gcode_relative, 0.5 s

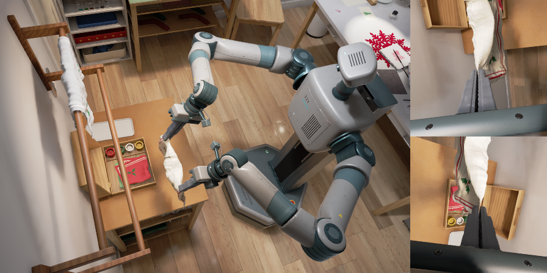R 726 -87 383, 55 9 -83, 83 -1 55, 2. L 728 128 384, 55 -11 -83, -83 1 -55, 2. Base. Camera 898 434 1448, -26 -40 -88, -93 34 13

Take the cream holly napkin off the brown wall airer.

T1 G91 G1 X7.5 Y-12.8 Z-99.8 A0.1 B0.7 C0.4 S0.0
T2 G91 G1 X7.0 Y-12.8 Z-99.5 A0.2 B0.7 C0.1 S0.0
